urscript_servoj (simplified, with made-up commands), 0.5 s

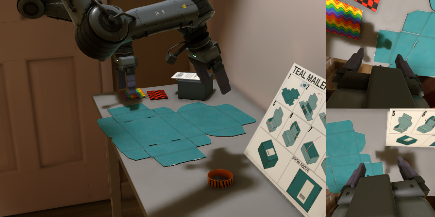R joints 16 36 -28 100 -65 -56 87, 490 -238 224, 37 5 -93, 18 -98 2, 94. L joints -2 23 -12 86 -65 -60 82, 349 258 75, 1 -8 -100, 11 -99 8, 94. Torso joints 729. Base. Camera -63 -1580 706, 27 90 -36, 95 -30 -4
right: servoj([0.2854, 0.6245, -0.4823, 1.7432, -1.1376, -0.9767, 1.5269])
right: rq_move(0)
left: servoj([-0.0375, 0.4098, -0.2095, 1.4962, -1.1296, -1.0549, 1.4395])
left: rq_move(0)
set_torso([0.729])
set_base([0.000, 0.000, 0.0000])

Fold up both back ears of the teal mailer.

right: servoj([0.1279, 0.3116, -0.1624, 1.4602, -1.0441, -1.1818, 1.0804])
left: servoj([-0.0372, 0.4099, -0.2107, 1.4946, -1.1265, -1.0538, 1.4373])
set_base([0.000, 0.000, -0.0001])
